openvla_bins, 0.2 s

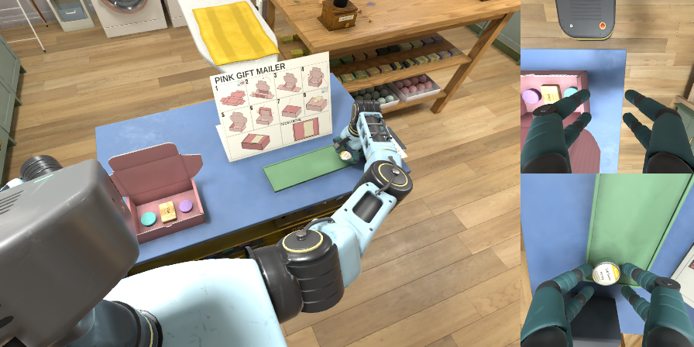R 312 -75 1006, 4 46 89, -58 -71 40, 39, tips 18 -27 131, 19 28 131, -19 28 131, -19 -28 131. L -424 130 734, -2 56 83, -94 28 -21, 46, tips 19 31 131, 19 -31 131, -19 -31 131, -19 31 131. Base. Camera 1627, 2 -56 -83

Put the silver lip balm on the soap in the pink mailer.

128 129 129 128 127 128 70 128 129 128 128 126 128 128 125 128 128 130 128 128 128 128 128 128 128 104 128 128 128 128 128 128 128 128 128 128 128 128 128 128 128
